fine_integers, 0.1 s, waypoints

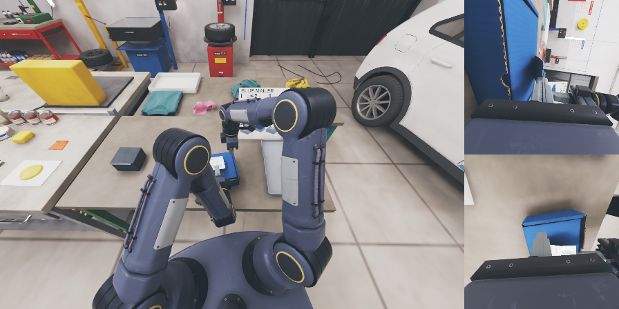R 516 -123 1018, -2 0 -100, -100 9 2, 0. L 443 -40 999, 98 -4 -17, 17 -1 99, 0. Base. Camera 47 -18 1588, 61 -14 -78, -23 -97 0
51579,-12332,101772,21075,-23153,-208,0,44324,-4030,99921,13580,12990,10982,16,0,0,0

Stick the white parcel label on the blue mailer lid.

51575,-12329,101742,21105,-23122,-71,5,44175,-3789,99321,13579,12991,10982,0,72,12,1
